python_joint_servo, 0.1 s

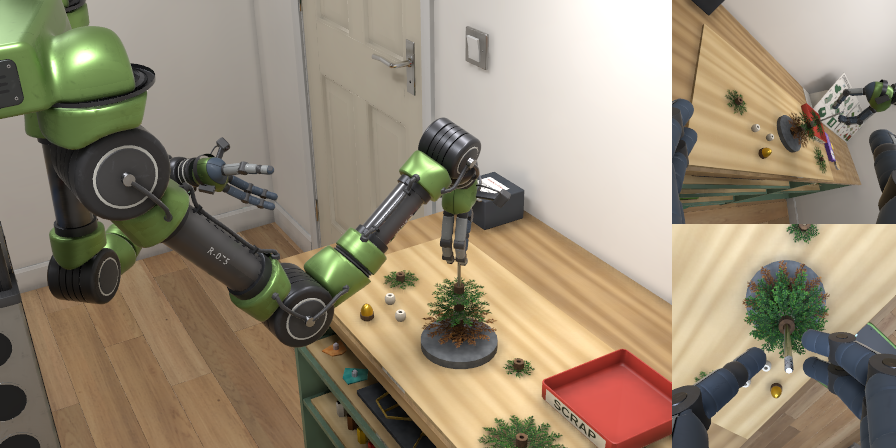R joints -7 31 95 23 -93 150, 653 -107 211, 0 0 -100, -71 -71 0, 27, tips 0 -22 146, 12 22 146, -12 21 147. L joints 49 -12 113 113 -102 67, 448 288 222, 81 -54 -22, -19 -61 77, 126, tips 0 75 145, 12 -74 147, -12 -74 147. Torso joints 621. Base. Camera -57 -1266 1005, 34 81 -48, 91 -41 -6
right.servo_j([-0.121, 0.545, 1.661, 0.407, -1.617, 2.623])
right.gripper.move(0.027)
right.move_thumb(0.000, -0.022, 0.146)
right.move_index(0.012, 0.022, 0.146)
right.move_middle(-0.012, 0.021, 0.147)
left.servo_j([0.862, -0.208, 1.973, 1.966, -1.785, 1.177])
left.gripper.move(0.126)
left.move_thumb(0.000, 0.075, 0.145)
left.move_index(0.012, -0.074, 0.147)
left.move_middle(-0.012, -0.074, 0.147)
torso.move(0.621)
base.move(0.000, 0.000, 0.000)

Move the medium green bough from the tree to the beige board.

right.servo_j([-0.120, 0.489, 1.608, 0.408, -1.515, 2.579])
right.gripper.move(0.021)
right.move_thumb(0.000, -0.017, 0.145)
right.move_index(0.012, 0.018, 0.146)
right.move_middle(-0.012, 0.017, 0.147)
